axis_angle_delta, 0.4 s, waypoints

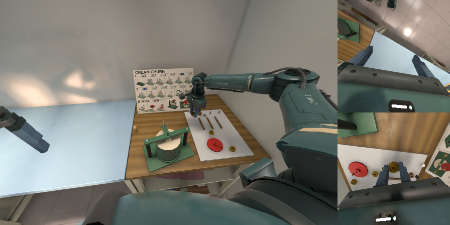R 499 -377 968, 0 -1 -100, 100 4 0, 27. L 338 214 1201, 0 0 -100, 0 100 0, 110. Base. Camera 106 -35 1411, 69 -31 -66, -42 -91 0

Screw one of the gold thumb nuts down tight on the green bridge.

right position: -5.9 6.5 4.4; rotation: 0.01 0.02 1.00 34.5; gripper: 0.0
left position: 0.0 0.0 0.0
base: 0.0 0.0 0.0
